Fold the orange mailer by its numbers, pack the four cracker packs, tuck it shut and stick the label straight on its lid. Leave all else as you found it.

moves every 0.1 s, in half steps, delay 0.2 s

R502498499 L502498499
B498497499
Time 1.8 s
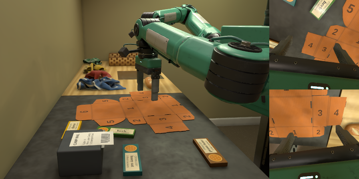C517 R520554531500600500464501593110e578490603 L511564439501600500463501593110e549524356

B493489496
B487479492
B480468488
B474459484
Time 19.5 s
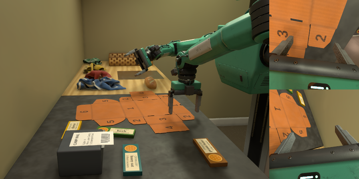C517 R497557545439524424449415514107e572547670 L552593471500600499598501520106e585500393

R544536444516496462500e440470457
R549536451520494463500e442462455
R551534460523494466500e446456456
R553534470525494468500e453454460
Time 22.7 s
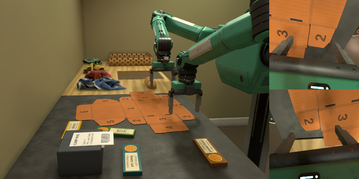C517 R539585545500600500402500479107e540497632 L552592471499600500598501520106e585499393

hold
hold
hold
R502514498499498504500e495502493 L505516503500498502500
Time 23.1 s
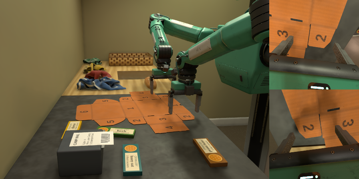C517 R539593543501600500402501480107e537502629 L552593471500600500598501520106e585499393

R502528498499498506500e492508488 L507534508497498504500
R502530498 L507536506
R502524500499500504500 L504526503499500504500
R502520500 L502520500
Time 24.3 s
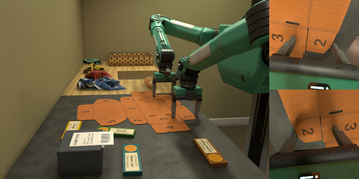C517 R540598543498600500402498479092e536503627 L554598472498600499598502521093e582503394

R500512502503502476500 L498516500503498476500
R500506502507502465500 L498510500507498465500
R500504502509502459500 L498508500509498459500
R498504502509502459500e487520483 L496506497509498457500
R496504501509502459506 L494506499509498457500
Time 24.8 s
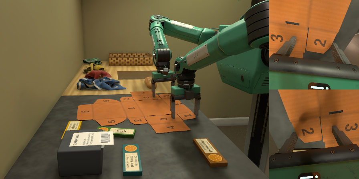C517 R540596543508600502403508479092e535504627 L554597472508600500598493521092e581504394

R496504501509502459506 L494508499509498459506
R494504501509502459506 L492508498510498461506
R494506501509502459506 L492508498510498461506e476536515
R494506501508502461506 L492508498508498461506e473532521
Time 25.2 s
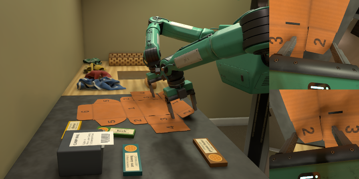C517 R539593543532595507408532480090e533507625 L553594472532595505592467520090e579508395

R494508501510502461506 L492510498508498461506e473536521
R494510501510502461506 L492510498508498461506e473542521
R494512501510500461506 L492512498508498461506e473544523
R496512501509500465506 L492514498507498465506
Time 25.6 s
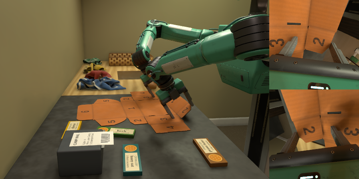C517 R537590542555583511419556482084e531512620 L551592472555583511581444518084e575512399

R500516502507500477506 L498518500505498477506
R505520503504502489506 L502520500502498490506
R507520504503502496506 L506522501500498498506
R509522504502502498506 L506522501500498500506
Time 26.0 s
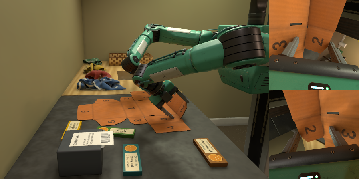C517 R535589542571568515433573485077e528517614 L549590471572568515566427515077e570518403

R509522504502500498506
R509522504502500500514 L508522502498500502514
R515522505499500512500e504490509 L514522503496500511500
R521520506497502524525 L518522504495500525521
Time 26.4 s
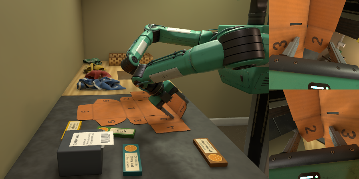C517 R535588542572568515434573485075e528518614 L548590471572568516566426515076e571518402

R521518506496500530500 L522520505494500529500
R517516506494500529506 L516520503493500531506e525472477
R515500507494500527500 L516504501494500527500e524464483
R511486506495500525500 L514488501495500525500
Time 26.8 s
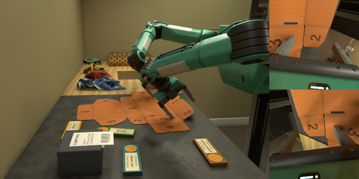C517 R538589542560579513423562483100e530512618 L552590472560579512577438517100e574514399

R509484506 L510484500497500516500
R508488502499500506500
hold
hold
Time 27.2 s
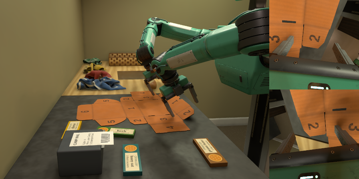C517 R540587544546588510414547481104e533507624 L554589472545589509587454519104e579507396

hold
hold
R504502501 L502502498
hold
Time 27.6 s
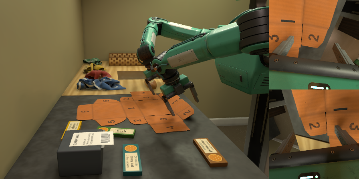C517 R540587543545589510413546481104e534507624 L554588472545589509586454519104e579507396

R502502500 L502502500
hold
hold
hold
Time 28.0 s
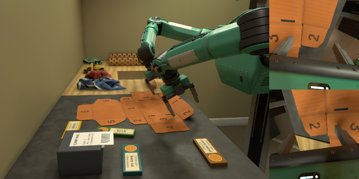C517 R541587544545589510413546481104e534507624 L554589472546589509586454519104e579507396

R476492497499500506500 L479492494498500508500
R449486491497500516500e500486492 L452486486497500516500
R421486486495500523500e499480485 L422486482495500523500
R402492479494500529500e495484476 L404492480494500529500
R393500475493500531500e491494474 L392498479493500531500
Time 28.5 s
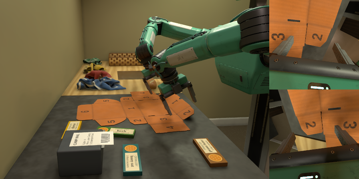C517 R535586543541591509411542481104e534505624 L549587471541591508589458520104e579506396

R391506475493500533500e490500471 L390506479493500533500
R393516475493500533500e488506471 L392518481491500533500
R396524478493500533500e487512473 L398526481491500533500
R414528482494500529500e487514473 L415528484494500527500
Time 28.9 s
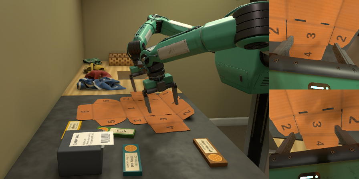C517 R514586538521598504405522479104e532503619 L527587466521598504595479521104e577504399

R437526487495500522500 L437524487495500522500
R467514491498500512500 L467514493
R490504498499500506500 L491506496499500506500
R502500500
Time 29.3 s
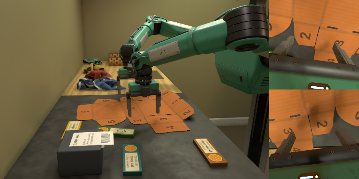C517 R495591534502600500402502479104e530505614 L509592463502600499598498522104e573505403

L504498501
hold
hold
hold
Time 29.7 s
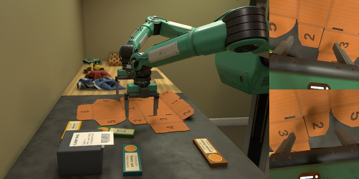C517 R494592533500600500402499479104e530505614 L508593462500600499598501522104e573506403

L500498500
hold
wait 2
R502516498500502498500 L504516501500502498500
R502532498501504496500 L504534499503502495500
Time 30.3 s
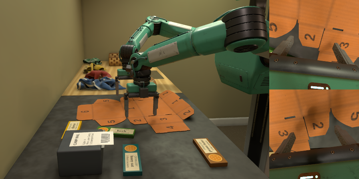C517 R494592533500600500402500479104e530505614 L507593462500600499598501522104e572506404

R502536498501502496500 L502536498e488522508
R502526500501500496500 L500526500501500496500
R504518501 L502518500
R502522500500500500493 L502524500500500500493
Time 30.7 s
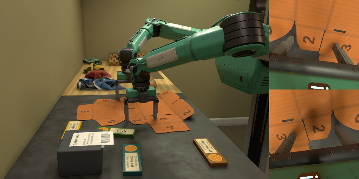C517 R494597533502600500402502480104e529509613 L508599462502600500598498521104e571509404

R502524500 L504526501
R502524500500500502487 L502528500500500500489
hold
R502526500 L506530501
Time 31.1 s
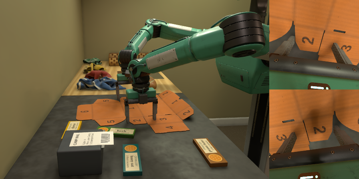C517 R494598533503600500402503480099e528510612 L508599462503600500598497521099e571510405

R502526500500500502500
hold
R502526500500500502506 L506528501500500500506
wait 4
R504520503497500514500e503494507 L506524501498500512500
R506514501495500525500e509480516 L504518501493500525500
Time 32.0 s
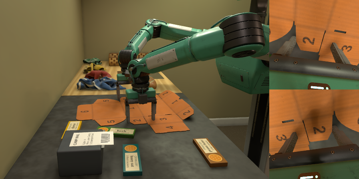C517 R494598533503600501402503480092e528510612 L508599462503600500598497521092e570510405

R506510501493500535500 L506512501491500535500
R506508501492500537500 L506512499492500537500
R508508502493500535500 L506512499493500535500
R508508502493500535506 L508512500493500535506
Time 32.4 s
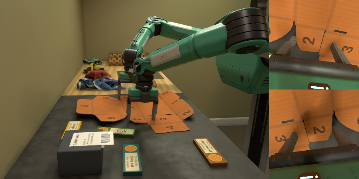C517 R494596533490600498402490480092e530506614 L508597462491600497597510521092e573507403

R510508502493500535506 L508512500493500535506e512486490
R510510502493500533506 L510514500493500535506
R510510502493500533506 L510514500493502535506
R512512502493500531506e501506506 L510516500493502533506
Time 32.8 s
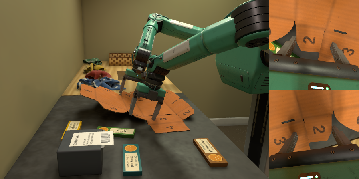C517 R495593533467594494408466482089e533502618 L509594463468594492592533520090e576502400

R512512502493500531506 L510516500491502533506
R512514502495500532506 L511518498491502533506
R512516502495498532506e491546512 L511518498491502533506
R510516502495498532506e490562516 L509520498491502533506
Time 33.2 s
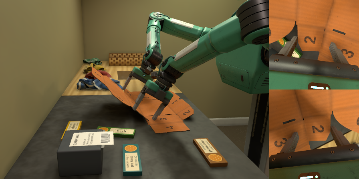C517 R497591534446583489418445484084e534501621 L511592463446584488582555518085e579501398

R509518504495498532506 L509520498491502533506e491552492
R509518504496498530506 L507522497491502531506e492566488
R504520501498498518506 L503524496494502517506e493552492
R500522500501498504506 L497526495497500505506
